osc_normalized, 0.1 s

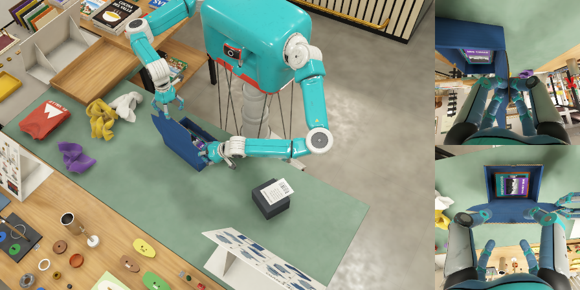R 461 -37 318, 0 -1 -100, 69 72 -1, 70, tips 0 -42 123, 42 0 123, 0 42 123, -42 0 123. L 464 138 165, 28 -70 -66, 59 67 -45, 4, tips 0 9 120, 8 0 119, 0 -8 121, -8 0 120. Base. Camera 951 882 1501, -35 -45 -82, -71 70 -8

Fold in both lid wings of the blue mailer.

[0.000, 0.000, 0.000, 0.000, 0.000, 0.000, -0.12, 0.000, 0.000, 0.000, 0.000, 0.000, 0.000, 0.000, 0.000, 0.000, 0.000, 0.000, 0.000, -0.039, -0.001, -0.010, -0.004, -0.071, 0.053, 1.00, 0.000, 0.000, 0.000, 0.000, 0.000, 0.000, 0.000, 0.000, 0.000, 0.000, 0.000, 0.000, 0.000, 0.000, 0.000]
